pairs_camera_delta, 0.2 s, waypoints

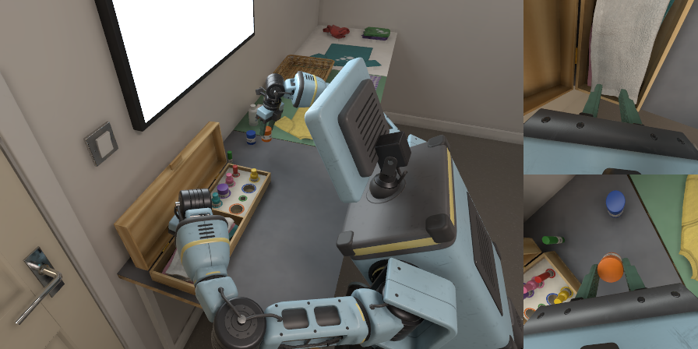R 19 -182 1406, -14 67 73, 66 -49 57, 41. L -204 213 970, -21 69 69, 91 39 -11, 31. Base. Camera 899, -2 -77 -64

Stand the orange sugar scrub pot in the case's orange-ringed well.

R: position x=-13 y=+26 z=-33 rotation rx=+0.0 ry=-2.7 rz=-2.3 grip=-4 | L: position x=+0 y=+0 z=+0 | base forward=+0 left=+0 turn_left=+0.0
